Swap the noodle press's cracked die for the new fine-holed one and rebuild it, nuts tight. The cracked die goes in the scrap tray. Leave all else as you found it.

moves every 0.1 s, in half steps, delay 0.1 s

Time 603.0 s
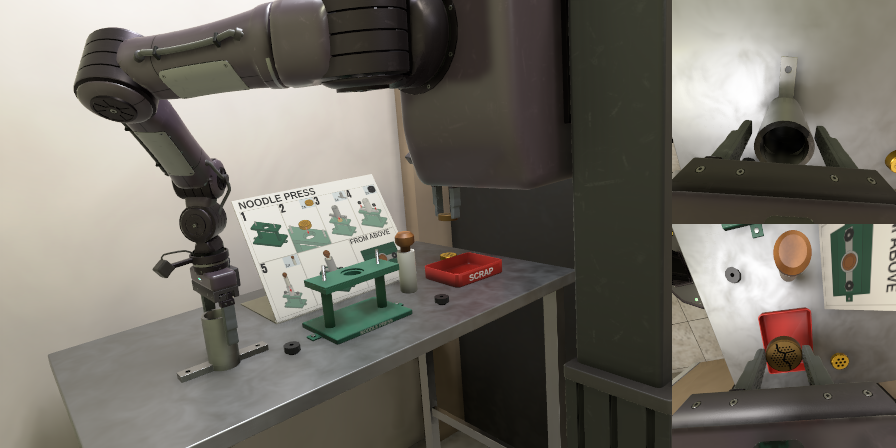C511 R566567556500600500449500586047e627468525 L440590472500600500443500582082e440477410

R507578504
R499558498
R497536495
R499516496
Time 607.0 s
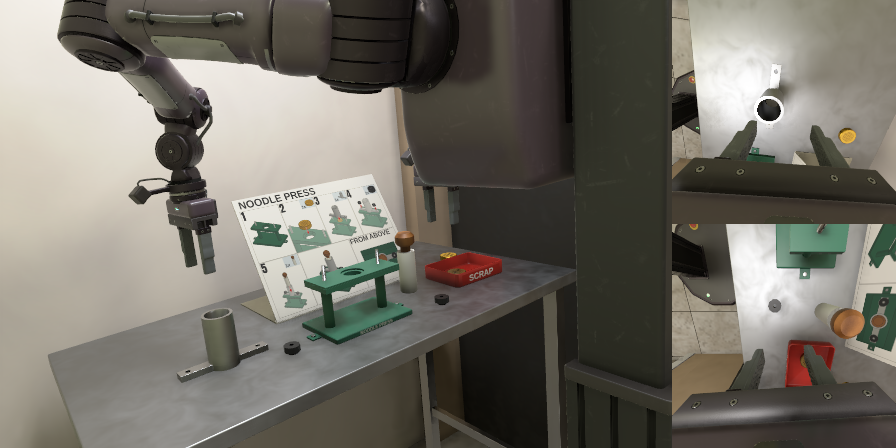C511 R554561523500600500433500575051e622466526 L429556479500600500435500576068e442463410

R468550419500490500500 L432498552500482500500
R474566429498492501500 L453510535501488502500
R478576436499494502500e437536510 L475518514501492502500
R482576443500494500500 L491512502
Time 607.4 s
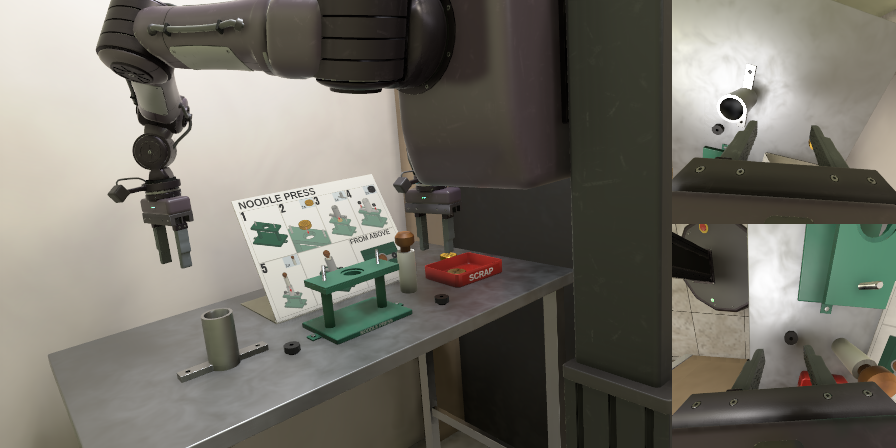C511 R547576507500600500429500570051e608472529 L418559488500600500427501569068e445466422

R484566452500496500500 L499502498
R489552470499498502500
R497538487
R503520497
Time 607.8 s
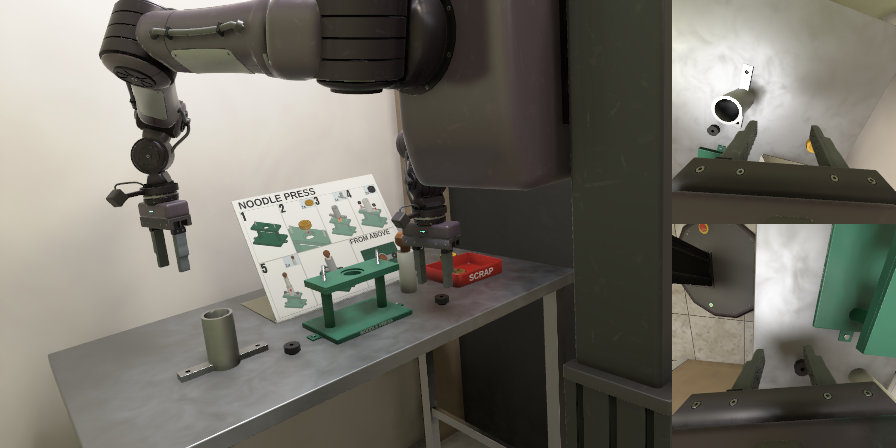C511 R544589500500600500427500569051e600480529 L417559488500600500427500568068e445467422

hold
hold
hold
R501498498
hold
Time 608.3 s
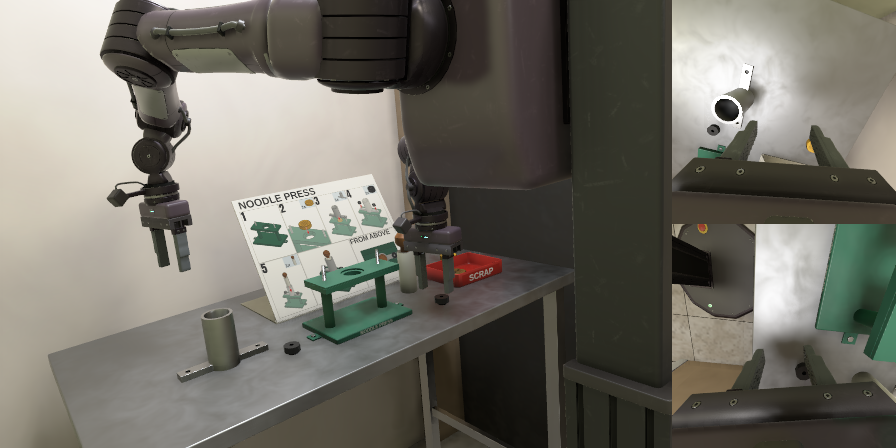C511 R544589500500600500427500569051e600480529 L417559488500600500427500568068e445467422

hold
hold
R502500499 L501498496
hold
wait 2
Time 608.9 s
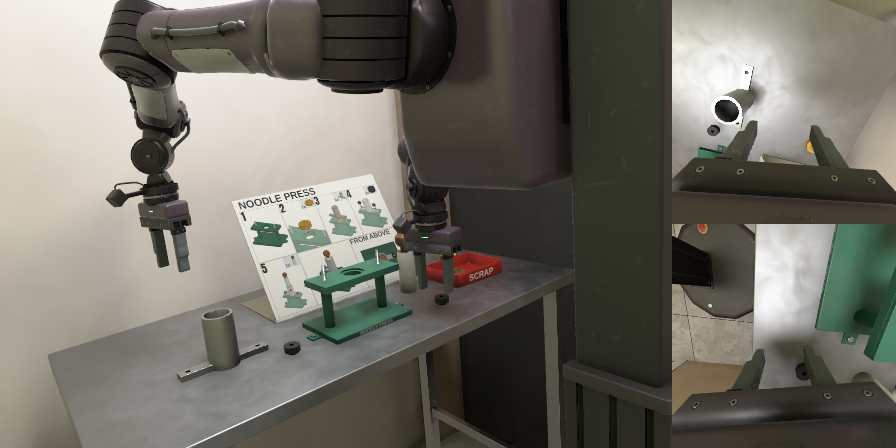C511 R544589500500600500427500569051e600480529 L417559488500600500427500569068e445467422

B503501496
B511503482
L502500501 B522506465
B530508453
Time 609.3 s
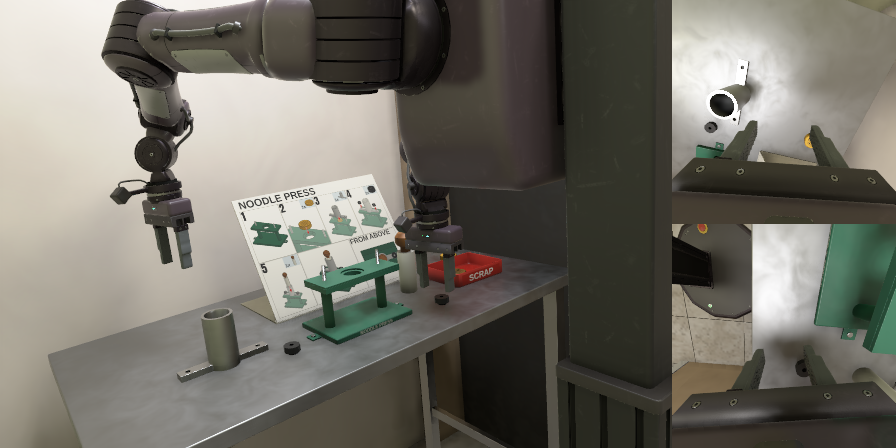C511 R546588504500600500431500573051e603480531 L418558498500600501431499572068e443467432

B534508448
B531507451
B524506462
B513503479
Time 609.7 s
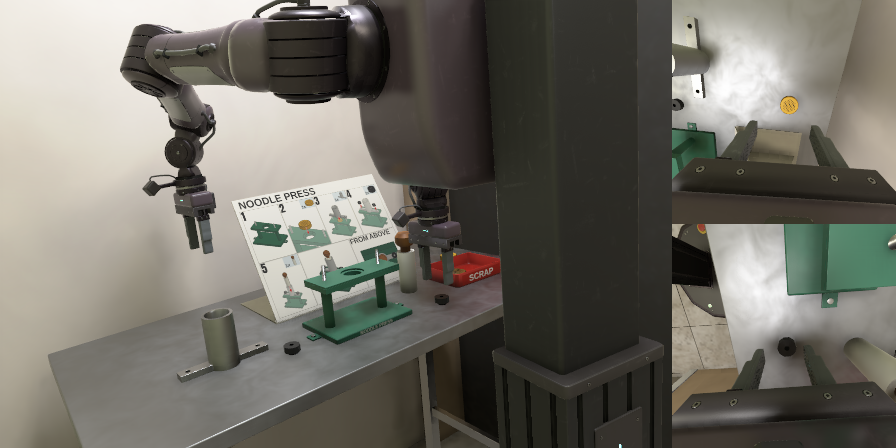C511 R550589518500600499443501582051e610480534 L423560533500600499443501582068e437467459

R507494489
hold
hold
hold
